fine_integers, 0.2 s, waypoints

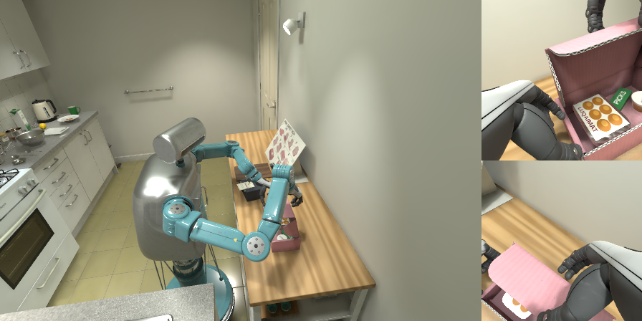R 522 -112 191, -33 25 -91, 95 6 -32, 66, tips 15 6 124, 21 87 126, 4 87 125. L 484 12 84, -2 -45 -89, -100 5 -1, 29, tips 15 -16 124, 15 -76 126, 6 -43 74. Base. Camera 268 -893 911, 7 85 -52, 99 -13 -6
52182,-11222,19143,-19046,-19431,700,6598,1538,632,12446,2120,8716,12561,375,8743,12525,48426,1180,8403,19128,-20051,4608,2868,1480,-1612,12430,1498,-7646,12590,614,-4315,7407,0,0,0

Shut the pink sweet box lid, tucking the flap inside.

49886,-11249,17239,-19074,-19485,610,6604,1509,605,12446,2115,8668,12553,379,8760,12527,48306,1225,7109,19180,-19903,4113,3129,1480,-1629,12450,1231,-8112,12639,611,-4317,7420,4,-1,-1
